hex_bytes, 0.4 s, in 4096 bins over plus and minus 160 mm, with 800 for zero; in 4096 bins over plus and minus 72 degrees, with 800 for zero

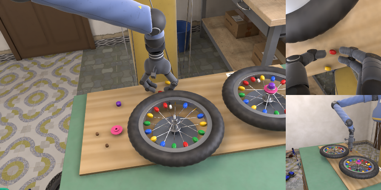R -9 747 850, 0 100 0, -95 0 30, 33, tips 0 -31 159, 15 25 160, -15 25 160. Camera 789, -8 67 74, 99 11 0

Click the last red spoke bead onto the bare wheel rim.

7F87FB839800800800D2E80083A805800818807800818807
